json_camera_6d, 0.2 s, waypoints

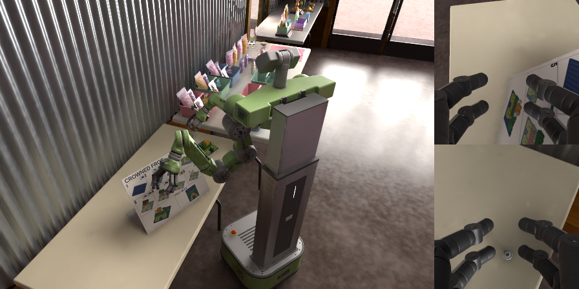R -177 -118 2132, -64 67 38, -16 -60 78, 28, tips 18 -22 147, 18 22 147, -18 21 147, -18 -22 146. L -256 206 1464, -38 92 -1, -83 -34 44, 43, tips 18 29 146, 18 -30 147, -18 -30 147, -18 30 146. Base. Camera 1279, 1 -80 -60
{"right": {"position": [-0.177, -0.118, 2.132], "rotation": [-0.748, -0.445, -0.493, -0.160, -0.599, 0.784], "gripper": 0.028, "thumb": [0.018, -0.022, 0.147], "index": [0.018, 0.022, 0.147], "middle": [-0.018, 0.021, 0.147], "ring": [-0.018, -0.022, 0.146]}, "left": {"position": [-0.256, 0.206, 1.464], "rotation": [-0.400, -0.176, -0.900, -0.832, -0.341, 0.437], "gripper": 0.043, "thumb": [0.018, 0.029, 0.146], "index": [0.018, -0.030, 0.147], "middle": [-0.018, -0.030, 0.147], "ring": [-0.018, 0.030, 0.146]}, "base": [0.000, 0.000, 0.000]}

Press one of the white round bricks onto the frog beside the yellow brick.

{"right": {"position": [-0.177, -0.118, 2.132], "rotation": [-0.748, -0.445, -0.493, -0.160, -0.599, 0.784], "gripper": 0.028, "thumb": [0.018, -0.022, 0.147], "index": [0.018, 0.022, 0.147], "middle": [-0.018, 0.022, 0.147], "ring": [-0.018, -0.022, 0.147]}, "left": {"position": [-0.254, 0.211, 1.459], "rotation": [-0.398, -0.130, -0.908, -0.847, -0.328, 0.419], "gripper": 0.043, "thumb": [0.018, 0.030, 0.147], "index": [0.018, -0.030, 0.147], "middle": [-0.018, -0.030, 0.146], "ring": [-0.018, 0.030, 0.146]}, "base": [0.000, 0.000, 0.000]}
